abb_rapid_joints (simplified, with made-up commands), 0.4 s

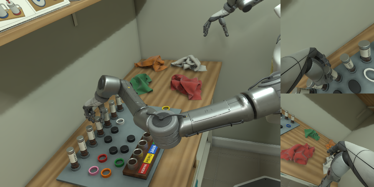R joints 22 138 -15 137 103 -37 47, 471 -399 1102, 0 0 -100, 100 0 0, 104, tips 9 -10 133, 25 112 135, 7 113 135, -11 113 131. L joints 64 51 -53 79 51 -70 49, 824 328 906, 0 0 -100, -99 -14 0, 25, tips 15 -29 135, 25 -70 136, 6 -70 136, -10 -44 71. Torso joints 621. Base. Camera 64 1085 1602, 48 -73 -49, -86 -49 -12
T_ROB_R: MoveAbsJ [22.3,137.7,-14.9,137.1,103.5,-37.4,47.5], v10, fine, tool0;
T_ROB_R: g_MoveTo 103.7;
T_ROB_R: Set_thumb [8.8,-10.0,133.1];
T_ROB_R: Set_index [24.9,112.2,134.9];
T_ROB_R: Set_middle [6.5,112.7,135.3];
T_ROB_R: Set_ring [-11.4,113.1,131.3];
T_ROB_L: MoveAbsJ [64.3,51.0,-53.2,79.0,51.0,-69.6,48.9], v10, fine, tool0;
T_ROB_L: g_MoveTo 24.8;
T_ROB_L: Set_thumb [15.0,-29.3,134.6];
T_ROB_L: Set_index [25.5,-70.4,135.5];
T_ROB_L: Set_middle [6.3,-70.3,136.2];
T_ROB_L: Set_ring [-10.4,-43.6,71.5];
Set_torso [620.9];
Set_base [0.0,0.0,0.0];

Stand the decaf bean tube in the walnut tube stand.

T_ROB_R: MoveAbsJ [22.3,137.7,-15.0,137.2,103.4,-37.4,47.5], v10, fine, tool0;
T_ROB_L: MoveAbsJ [64.7,51.2,-52.9,79.6,51.2,-70.4,49.0], v20, fine, tool0;
T_ROB_L: g_MoveTo 6.5;
T_ROB_L: Set_thumb [17.0,-54.7,125.8];
T_ROB_L: Set_index [23.6,-58.4,131.8];
T_ROB_L: Set_middle [6.5,-58.4,130.5];
T_ROB_L: Set_ring [-10.4,-43.7,66.7];
Set_base [-0.1,0.1,0.0];
